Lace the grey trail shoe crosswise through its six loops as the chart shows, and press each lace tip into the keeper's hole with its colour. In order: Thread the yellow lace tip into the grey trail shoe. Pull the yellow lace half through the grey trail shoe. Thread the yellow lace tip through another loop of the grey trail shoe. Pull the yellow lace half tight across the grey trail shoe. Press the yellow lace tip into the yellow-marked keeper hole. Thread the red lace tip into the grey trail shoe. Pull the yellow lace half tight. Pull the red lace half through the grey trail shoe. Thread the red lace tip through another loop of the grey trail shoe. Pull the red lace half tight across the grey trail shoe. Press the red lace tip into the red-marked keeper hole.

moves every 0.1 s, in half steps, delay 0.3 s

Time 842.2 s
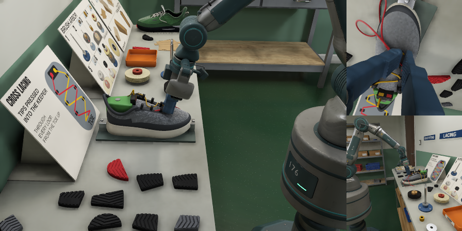C533 R502643475476597500500500400006e595524474

hold
hold
hold
hold
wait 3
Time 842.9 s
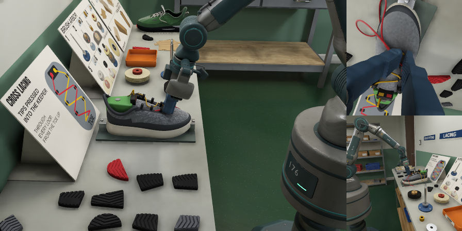C533 R502643475476597500500500400006e595524474

hold
hold
hold
R504496498500500498512
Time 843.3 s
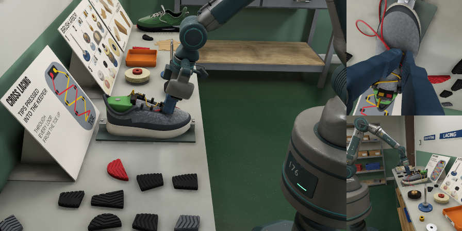C533 R502643475476597500500500400006e595524474

R508494496500500496500
R514490494500500492500
R518488492500500486500
R522488492500500482500
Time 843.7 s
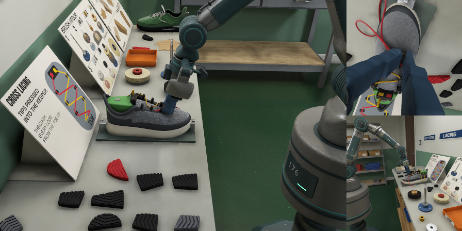C533 R502643475477597500500500400006e595524474

R524488496500500484500
R518492498500500490500
hold
hold
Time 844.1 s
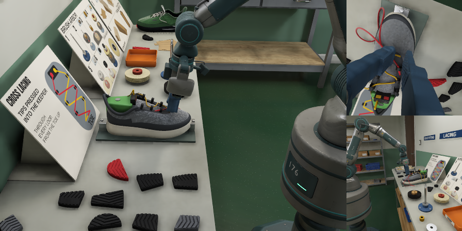C533 R506641473487599500500500400018e594525474

hold
R498498508508482500489
R492498516514464500500
R489500519516456501500
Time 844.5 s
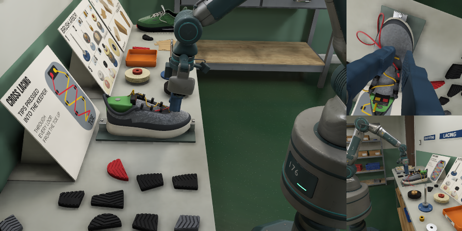C533 R507640473490599500500500400018e594525474

R489500519516458500500
R491500514515466499500
R493502510510474501500
R496504505
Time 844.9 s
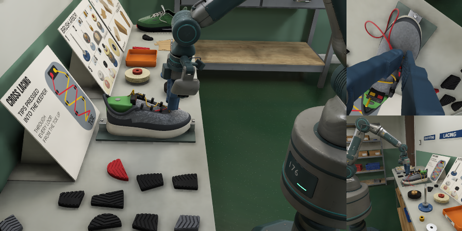C533 R505641477489599506525509404004e593525474

R499506502502496501500
R498506499
R498506499
R500502500
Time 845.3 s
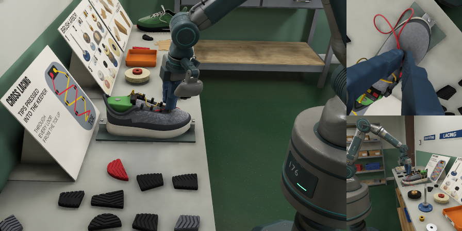C533 R503642479487599510540514409004e591526473

hold
hold
hold
hold
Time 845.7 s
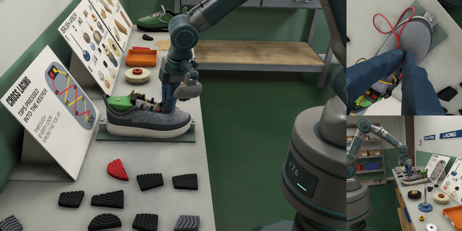C533 R502643479487599510540514410004e590527473

R502496501
R504494502
R505496504
R505500504
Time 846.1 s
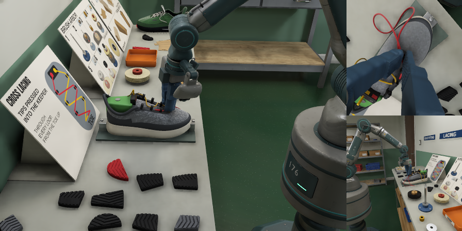C533 R502643479487599510540514410004e590527473

R501502503
R498502499
R497500497
R495500496
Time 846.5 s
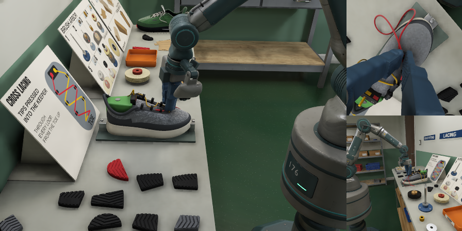C533 R503643480487599510540514410004e590527474

R494500495
R495500496
R497500497
hold
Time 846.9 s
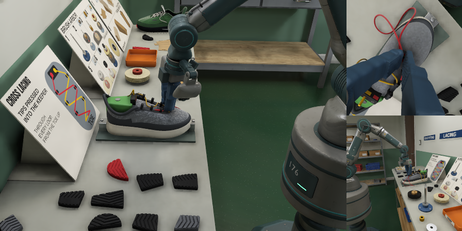C533 R502643479488599510540514410004e590527474

hold
hold
hold
hold
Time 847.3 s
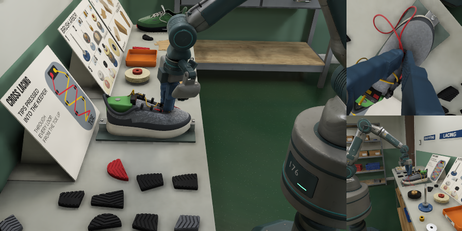C533 R502643479488599510540514410004e589527473

R501500498501506492500
R502500496503512484500
R502500494502514486500
R503502493499514491500
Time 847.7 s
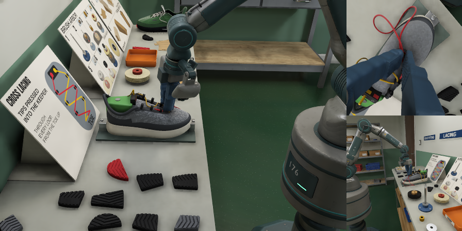C533 R502643479488599510540514409004e589527473

R503502493496516494500
R505502491495516496500
R505502491494514498500
R505502491494514498500
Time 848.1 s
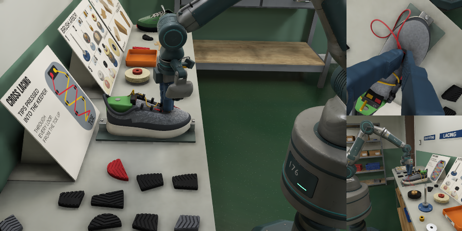C533 R502643478498599512531512406004e585530473

R504502493494518500500
R504504493492520500500
R503504492489522502500
R503504494490522503500
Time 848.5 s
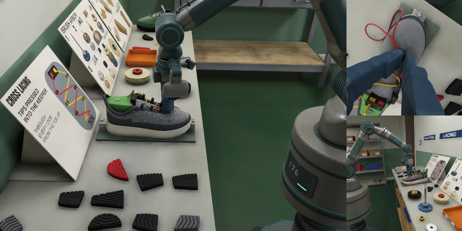C533 R502643477501600508520508402004e584530473

R503504494494516501500
hold
hold
hold
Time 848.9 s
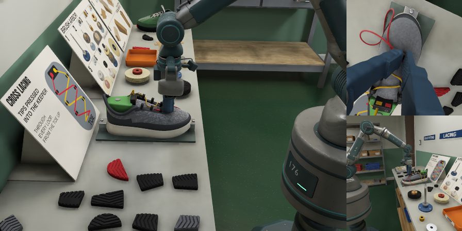C533 R502643477500600502505502400004e584530475

hold
R506500496500500500515
R510494496500498498500
R514490494498490486500
R516486495497482472500
R518484493496476464500
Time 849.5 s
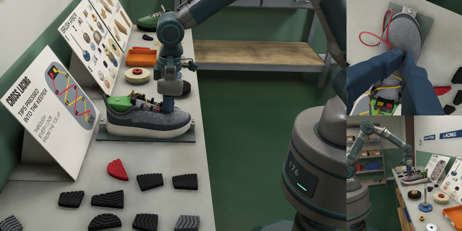C533 R502643477500600502503502400004e585530475

R519484494496476463500
R515488496498486475500
hold
hold
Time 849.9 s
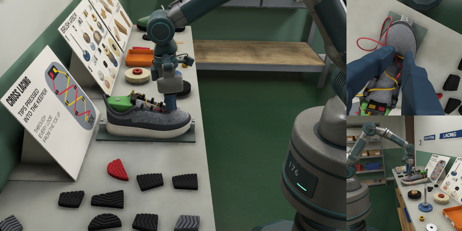C533 R505640475517599501515498401019e579534474

hold
hold
R498500500501508515490
R495502503499516531500
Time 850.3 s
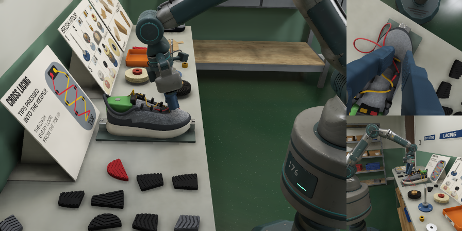C533 R507639475527596501521495402019e576537474

R497500504499518536500
R497500506498518536500
R494502503500516532500
R496504504500512526500
